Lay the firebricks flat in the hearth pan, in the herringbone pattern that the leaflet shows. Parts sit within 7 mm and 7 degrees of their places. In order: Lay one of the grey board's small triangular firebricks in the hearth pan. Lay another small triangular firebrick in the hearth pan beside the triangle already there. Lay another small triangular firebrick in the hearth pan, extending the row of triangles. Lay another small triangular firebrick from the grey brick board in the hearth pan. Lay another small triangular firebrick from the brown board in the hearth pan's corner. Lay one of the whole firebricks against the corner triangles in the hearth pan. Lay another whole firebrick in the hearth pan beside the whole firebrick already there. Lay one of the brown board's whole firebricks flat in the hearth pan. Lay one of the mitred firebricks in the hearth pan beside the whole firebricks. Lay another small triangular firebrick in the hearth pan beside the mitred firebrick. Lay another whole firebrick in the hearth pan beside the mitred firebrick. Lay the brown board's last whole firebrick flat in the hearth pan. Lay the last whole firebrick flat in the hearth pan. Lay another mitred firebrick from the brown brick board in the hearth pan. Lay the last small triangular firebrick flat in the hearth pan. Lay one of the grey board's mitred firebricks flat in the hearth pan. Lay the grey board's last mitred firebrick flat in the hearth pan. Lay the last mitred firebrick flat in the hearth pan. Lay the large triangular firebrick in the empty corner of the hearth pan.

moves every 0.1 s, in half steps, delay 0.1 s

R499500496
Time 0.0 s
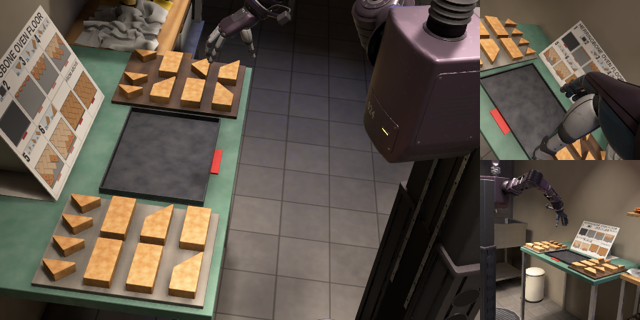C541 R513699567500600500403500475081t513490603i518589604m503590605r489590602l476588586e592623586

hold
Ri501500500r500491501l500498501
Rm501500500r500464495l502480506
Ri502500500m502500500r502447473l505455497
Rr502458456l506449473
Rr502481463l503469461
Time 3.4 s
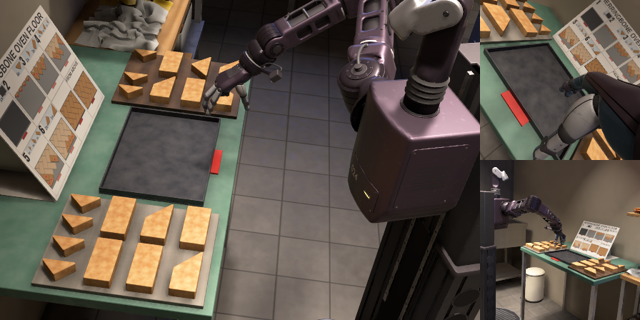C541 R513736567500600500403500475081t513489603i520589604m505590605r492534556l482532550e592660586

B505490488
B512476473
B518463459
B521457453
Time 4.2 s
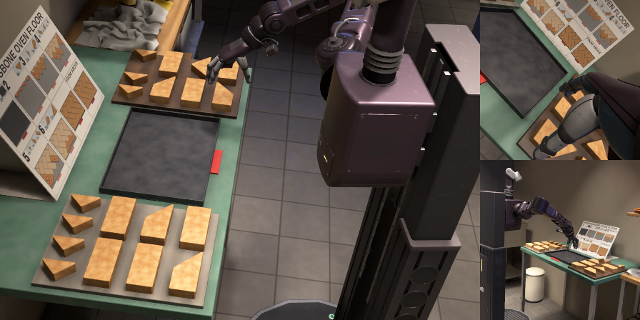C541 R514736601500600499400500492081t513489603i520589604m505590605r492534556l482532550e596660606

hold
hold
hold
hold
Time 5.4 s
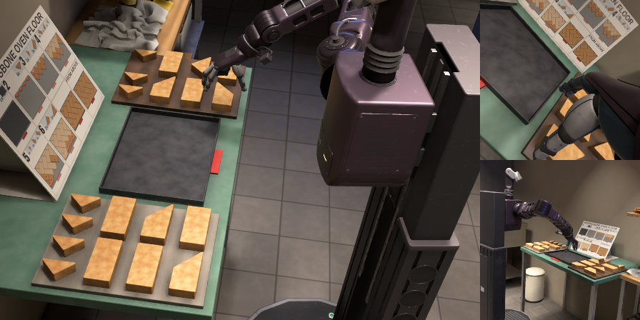C541 R507741592501600498400501497081t513491604i520587605m505588605r492534556l482532550e588668609

R408498394498520500500t500509501m500488500
R403498391498520500500t500505500i500496500m500495500
R403498389498520500500t500503500
R403500389498520502500t500512500i500494500m500495499r500500499l500500499
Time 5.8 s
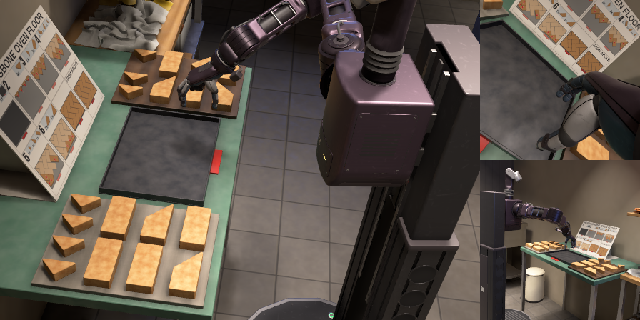C541 R490741572501600497400501509064t513500605i520577605m505578605r492534556l482532550e564677612

R405498389496520503500t500503500i500498500m500497500r501500500l500501500
R405500389496520503500t501516499i500492500m500491499r500500499l500501499e341528453
R405500389496520501500t500497500i500502500m500501501r500500501l500500501e345520436
R407500388496520501500e355522420
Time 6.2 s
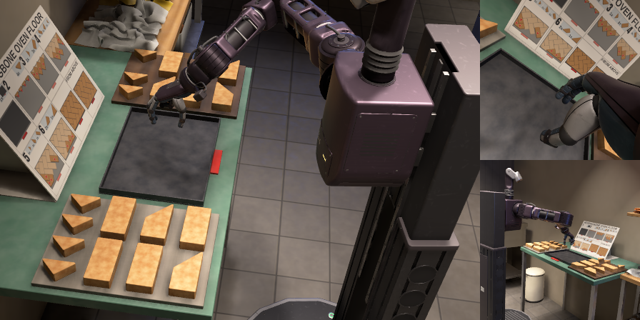C541 R473741552499600495403501522047t513512605i520571606m505571605r492534555l482533550e534683603

R409500388496520501500e367514410
R409498388496520503500m500501500e374488397
R407500390498520502500r500500499l500500499e379462382
R407500390498520502500e390444371
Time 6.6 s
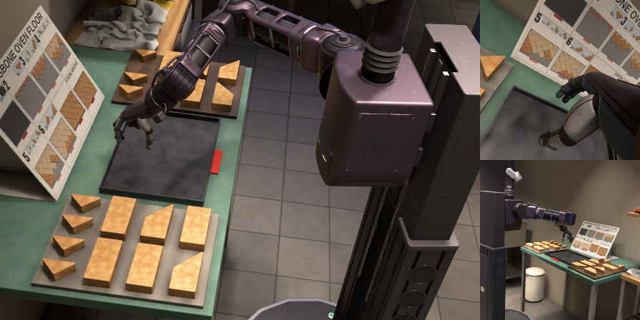C541 R455741531499600493406501535058t513504605i520574606m505575606r492534556l482533551e510682584

R407506390498520502500
R412522398497518505500
R421542406497516505500e444504367
R443548430498512502500e461508388
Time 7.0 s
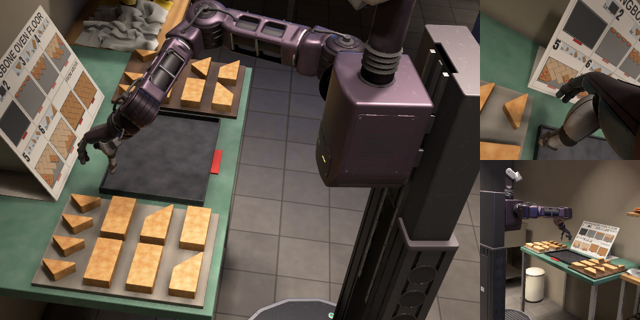C541 R439746512497600491411501546058t513504605i520575606m505575606r492534555l482533550e496679559

R460538451498508502500e478510422
R485524478
R497512492
R502500500500500502500
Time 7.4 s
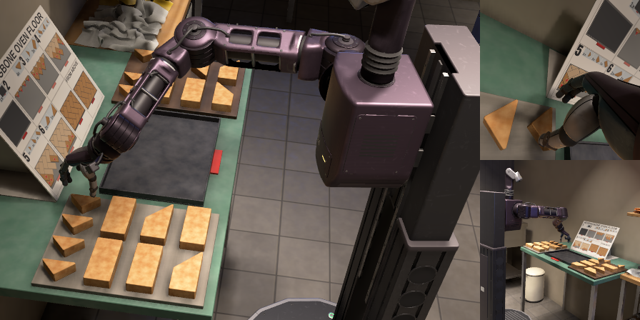C541 R434751505496599491413501549058t513504605i520575606m505575606r492534555l482533550e493681549

hold
hold
R502528498
R502554500
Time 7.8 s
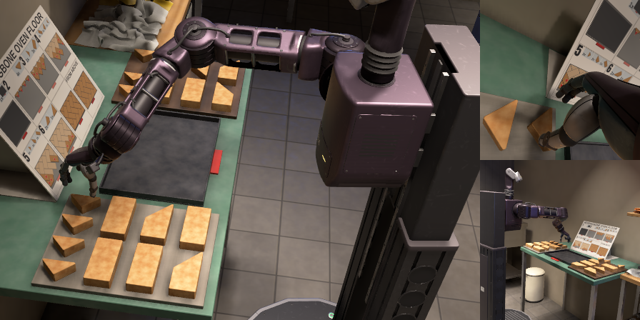C541 R434752505495599491413500549058t513504605i520575606m505575606r492534555l482533550e493681549

R504562499
R502542498t500505500i500495500m500494500
R502520498500500502500t500511500i500489500m500488500
Rt500511500i500489500m500488500
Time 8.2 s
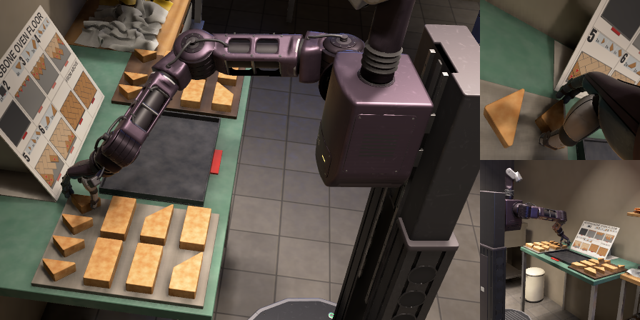C541 R434761505495599491413500549048t513509605i520569606m505570606r492534555l482533550e493688547

R504500499t500510500i500490500
Rt500498500i500495500m500494500
Rt500499499m500496499
Rt500504499i499497499
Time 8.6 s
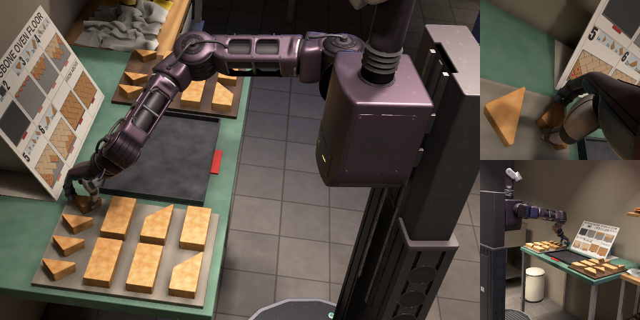C541 R434761505495599491413500549043t513508605i521563606m505564606r492534555l482533550e493688547

Rt500511499i499496499m500495498r500500498l500500498
R502496498t500514499i499495499m500494498l501500498
R502482498r500500497
R500466498502500500500t501514499i499493499m500493498l501501498
R502446500506498497500r500500498e496458503
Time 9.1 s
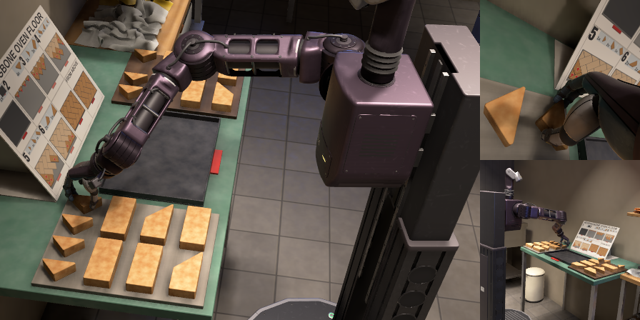C541 R434760505495599491413500549040t512511605i521563605m504563605r492534553l482533548e493686548

R503440506509494495500r500500498l500500498
R508450525513484494500
R513474549513472494500r500500498l500500498
R520490578509458495500
